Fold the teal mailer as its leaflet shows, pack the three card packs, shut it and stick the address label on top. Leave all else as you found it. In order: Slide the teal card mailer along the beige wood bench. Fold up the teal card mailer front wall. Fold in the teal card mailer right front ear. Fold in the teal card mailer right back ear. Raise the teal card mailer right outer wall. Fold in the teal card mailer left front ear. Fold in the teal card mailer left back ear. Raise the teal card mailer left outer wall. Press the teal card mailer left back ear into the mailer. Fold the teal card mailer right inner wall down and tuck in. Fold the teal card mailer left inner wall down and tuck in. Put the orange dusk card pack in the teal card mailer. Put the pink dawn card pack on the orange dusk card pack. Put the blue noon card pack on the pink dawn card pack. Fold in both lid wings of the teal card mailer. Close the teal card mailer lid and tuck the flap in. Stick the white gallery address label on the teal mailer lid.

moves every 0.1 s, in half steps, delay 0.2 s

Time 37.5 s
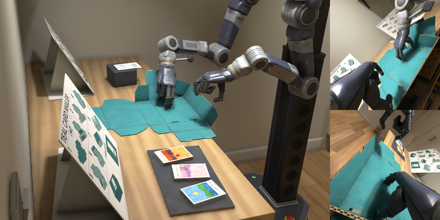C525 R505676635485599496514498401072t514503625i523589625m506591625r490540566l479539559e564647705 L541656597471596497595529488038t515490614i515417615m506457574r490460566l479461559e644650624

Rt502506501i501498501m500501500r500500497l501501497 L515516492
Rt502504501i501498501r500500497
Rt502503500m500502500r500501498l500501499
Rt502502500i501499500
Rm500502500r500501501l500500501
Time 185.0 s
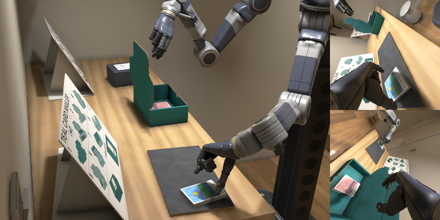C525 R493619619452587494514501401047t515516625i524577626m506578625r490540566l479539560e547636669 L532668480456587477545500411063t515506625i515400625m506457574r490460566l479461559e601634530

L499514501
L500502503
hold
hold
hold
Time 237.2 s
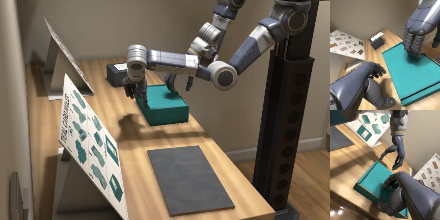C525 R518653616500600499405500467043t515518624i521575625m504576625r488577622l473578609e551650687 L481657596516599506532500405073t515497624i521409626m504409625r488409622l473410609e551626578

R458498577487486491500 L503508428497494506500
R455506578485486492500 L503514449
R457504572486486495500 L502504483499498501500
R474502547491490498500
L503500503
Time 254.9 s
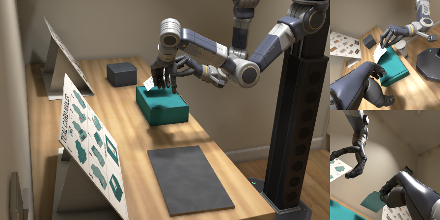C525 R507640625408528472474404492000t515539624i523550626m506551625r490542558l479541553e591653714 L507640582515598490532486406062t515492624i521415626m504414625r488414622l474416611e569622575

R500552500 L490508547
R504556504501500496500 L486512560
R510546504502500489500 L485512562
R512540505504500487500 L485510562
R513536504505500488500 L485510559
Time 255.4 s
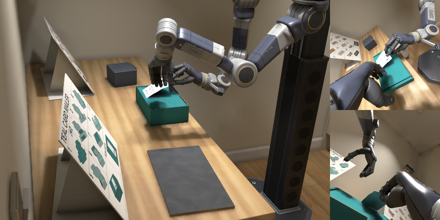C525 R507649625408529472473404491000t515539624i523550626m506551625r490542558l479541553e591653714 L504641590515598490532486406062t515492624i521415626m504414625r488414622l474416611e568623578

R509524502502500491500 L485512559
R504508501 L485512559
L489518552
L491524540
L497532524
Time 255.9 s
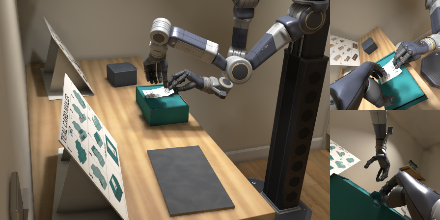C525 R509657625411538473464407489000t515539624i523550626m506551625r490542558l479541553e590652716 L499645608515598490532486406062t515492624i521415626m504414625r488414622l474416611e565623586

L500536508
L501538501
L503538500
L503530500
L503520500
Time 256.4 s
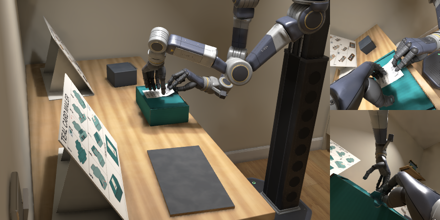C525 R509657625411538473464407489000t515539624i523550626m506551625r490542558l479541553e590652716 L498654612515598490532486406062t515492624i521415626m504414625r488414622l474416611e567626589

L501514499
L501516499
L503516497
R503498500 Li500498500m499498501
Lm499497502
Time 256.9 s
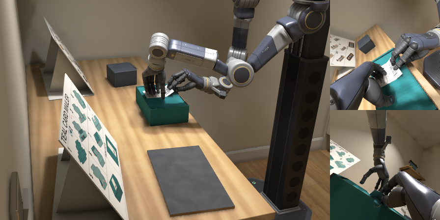C525 R509658625411538473464407489000t515538624i523550626m506551625r490542558l479541553e590652716 L498659613514599491532487406061t515492624i521416626m505416624r488414622l474416611e568628589

hold
Lm498496502r499499500
L503516497
Rt502508497i500497499m500499499 L504520498i500498499
Li500497499m498495502
L505520497m498495503
Li500499500m498494503r500498500
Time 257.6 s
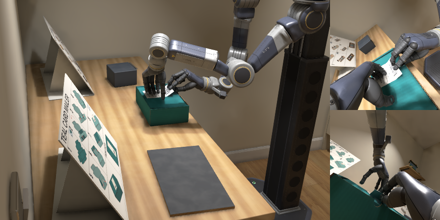C525 R509658625411538473464407489000t515538624i524550626m506551625r490542558l479541553e590652715 L498659613513599492532488406061t515492624i521416625m505416624r487415622l474416611e569628589

Li500501501m498493503
Li500502501
L504522496m498492503
L505524497m498492503
Li500502500m498491503r500501500
hold
Li500503500m498490504
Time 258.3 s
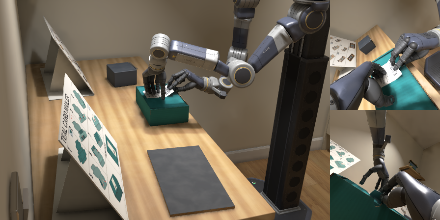C525 R509658625411538473464407489000t515539624i524550626m506551625r490542558l479541553e590652715 L498659613512599493532489406062t515492624i521413625m504417624r487413621l473416611e569628589

Lm497489504
Rt500507498i499498499m500499500
R503496500t500503499i500499500 Li501500500m497488503
R503494500t500499500i500501500m500501500 Li500499500m498487503
R503492500t500499500i501504501m500502500
R503492500t500498500i501506501m500504500 Lm498487503
R503492500t500498499i501507501m500505500 Lm498486503
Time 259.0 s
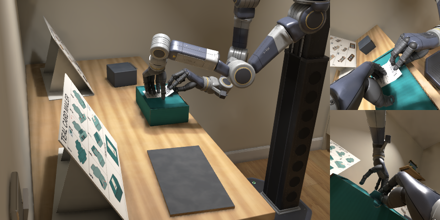C525 R509657625411537473464407489000t515537625i524549625m506551625r490542558l479541553e590652715 L498659613512599493532489406061t515492624i521416625m504417625r487414621l473416610e569628589

R504494501t500492499i501516500m500511500r500500502l500499502
R513496504t500492499l500498503 Ll500500499
R522496506t500494499i499505498m500507500r500499506l501498503e488496516 Lm497485503
R527496506i499504499l501498503e485496519 Ll499496499
R534498507t499498498r500499505
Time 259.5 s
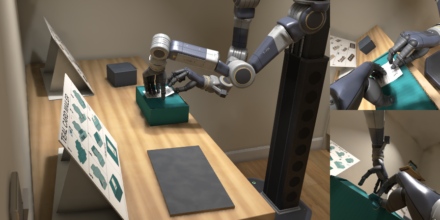C525 R510656626411538473464407489017t515527625i524558627m506560625r490542559l479540554e590652716 L498659613512599493532489406061t515492624i521415625m504416625r487414621l473416610e569628589

R539498508t498498498l500500502
R533498508t499499499 Ll500499500
R513500504t499503501l500500501 Ll500499500
Rt500505501l500500501
R497502500
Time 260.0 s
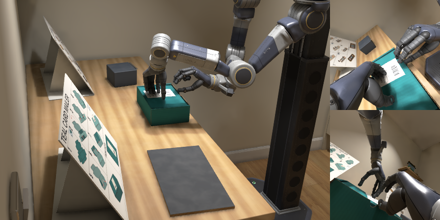C525 R517655628411537473465407489026t515524623i523565625m506565625r490540565l479538558e588651721 L498659613511599493532490406063t515492624i521415625m503414625r487414621l473414610e569629589

Rl500501501 Lm499488503l500499499
hold
hold
R497500500 Ll499500500
R496500499 Ll499496499
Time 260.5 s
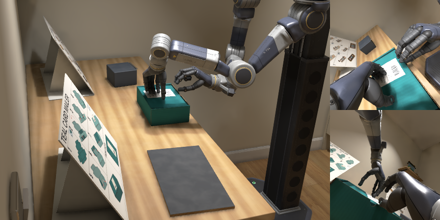C525 R518656628411537473464407489021t515528624i523565625m506565625r490540566l479539559e587651721 L498659613511599493532490406063t515492624i521415625m503414625r487414621l474416610e569629589

R496500499
Lm499488503
Ll500499500
hold
R503494508501500499500 L504518498m499489503l500499499
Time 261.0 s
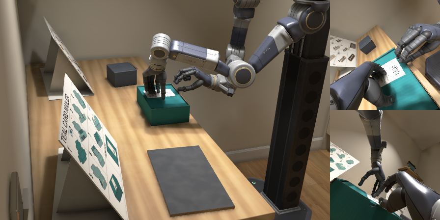C525 R517655628411537473464407489021t515529624i523565625m506565625r490540566l479539559e588651721 L498659613511599493532490406063t515492624i521415625m504414625r487414621l473414610e569629589

R514476529502500491500 L504500501
R517462550504500487500 L510486504l499498499
R508458563505500486500 L528482511
R498458571505502486500e491466570 L536488514m500501500
R486462573504502487500e495462568 L532502510m501509498l500499500
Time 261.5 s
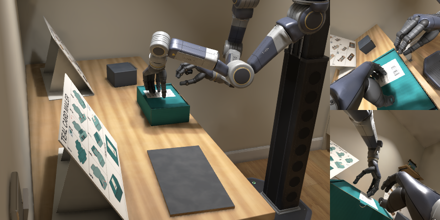C525 R519650635414544474458410487021t515529624i523565625m506565625r490540566l479539559e586649728 L499657613514599491532487406067t515492624i521415625m503404628r487414621l473413609e569628589

R474466574504500487500e505458566 L519514503m501510497
R469468574504500487500e512456564 L507516501m501507498
R475472561504500490500e514460550 L503514500
R490486532 L503510500
L503510497
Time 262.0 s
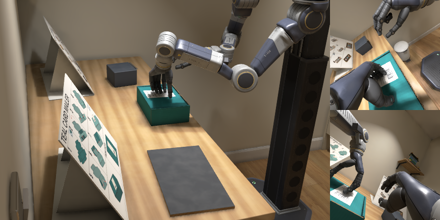C525 R513641656421556476446417484021t515529624i523565625m506565625r490540566l479539559e586638748 L505658615514598490532486406063t515492624i521415625m504414625r487414621l472412609e573632590

L503510497
L503504497
L503494497m499499501
L511484499
L532480507
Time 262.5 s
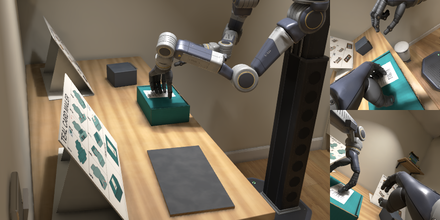C525 R513640658422557476445418483021t515529624i523565625m506565625r490540566l479539559e588635751 L504659615514599491532487406062t515492624i521415625m504414625r487414621l472412609e573633590

R503498500 L543488512
L536502511
R503498500 L522514506
L510516501
L503514500
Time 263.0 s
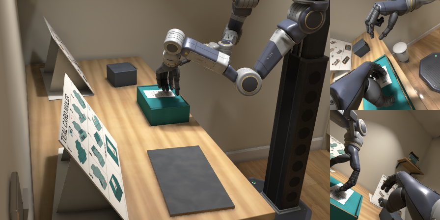C525 R513640658421557476445418483021t515529624i523565625m506565625r490540566l479539559e588635751 L512657617514598490532486406063t515492624i521415625m503414625r487414621l472412609e577636590

L500510500
L501510499
Lm500499501
L503508497
hold
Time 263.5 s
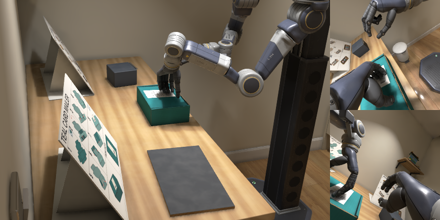C525 R513640658421557476445418483021t515529624i523565625m506565625r490540566l479539559e588635751 L512659617514599491532487406062t515492624i521415625m504416624r487414621l472412609e578637591

Lm500498501
hold
Lm499497502
hold
hold
R503500500 Lm499496502
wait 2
L504464496
L508422488m499495501
L521416465m500500499
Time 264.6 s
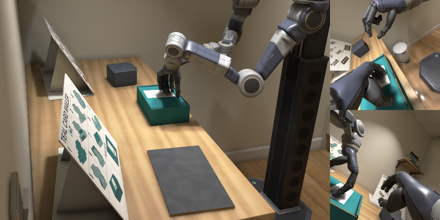C525 R513640658421557476445418483021t515529624i523565625m506565625r490540566l479539559e588635751 L512659617513599491532487406062t515492624i521415625m504416625r487414621l472412609e579638591

R506498500 L536434439m501502499e497486452
L547450421m501503499e514484413
L549460412e528478391
L549466412e538470389
L550466414e544466397
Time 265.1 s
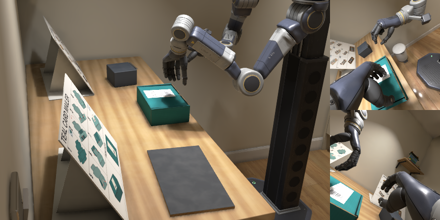C525 R513640658421557476445418483021t515529624i523565625m506565625r490540566l479539559e588635751 L519641605514599490532486406063t515492624i521415625m504414625r487414621l472412609e577633580

L550466414e549462407
L547468421e548460419
L529480453e529474453
hold
L500498500
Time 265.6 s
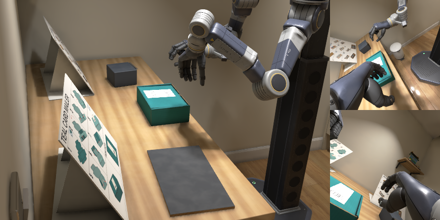C525 R513640658421557476445418483021t515529624i523565625m506565625r490540566l479539559e588635751 L532632581514599490532486406062t515492624i521415625m504414625r487414621l472412609e589624552

hold
hold
hold
hold
hold
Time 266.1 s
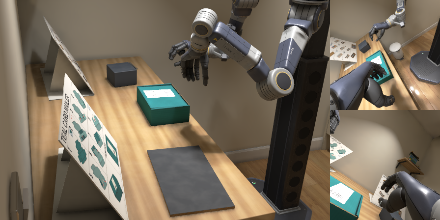C525 R513640658421557476445418483021t515529624i523565625m506565625r490540566l479539559e588635751 L533631579515598490532486406062t515492624i521415625m504414625r487414621l472412609e590623551

hold
hold
hold
hold
hold
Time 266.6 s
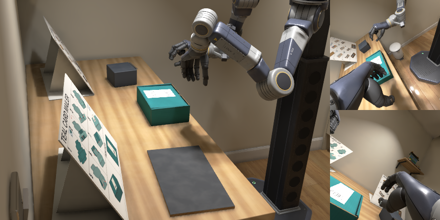C525 R513640658421557476445418483021t515529624i523565625m506565625r490540566l479539559e588635751 L533631579515598490532486406062t515492624i521415625m504414625r487414621l472412609e590623551

hold
hold
hold
hold
hold
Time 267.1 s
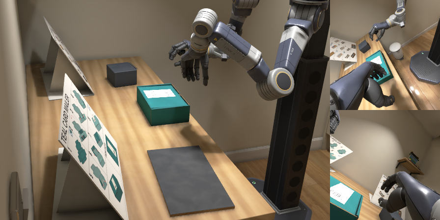C525 R513640658421557476445418483021t515529624i523565625m506565625r490540566l479539559e588635751 L533631579515598490532486406062t515492624i521415625m504414625r487414621l472412609e590623551

done
